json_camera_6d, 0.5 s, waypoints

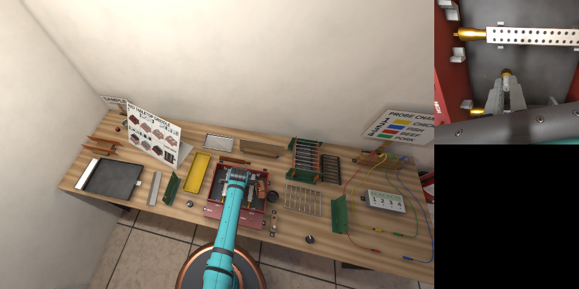R 111 261 1049, 7 51 85, -2 -86 52, 11. Base. Camera 1957, -7 -51 -86
{"arm": {"position": [0.111, 0.261, 1.049], "rotation": [-0.997, 0.052, 0.054, -0.017, -0.856, 0.517], "gripper": 0.011}, "base": [0.000, 0.000, 0.000]}

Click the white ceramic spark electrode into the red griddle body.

{"arm": {"position": [0.111, 0.269, 1.061], "rotation": [-0.997, 0.052, 0.054, -0.017, -0.856, 0.517], "gripper": 0.000}, "base": [0.000, 0.000, 0.000]}
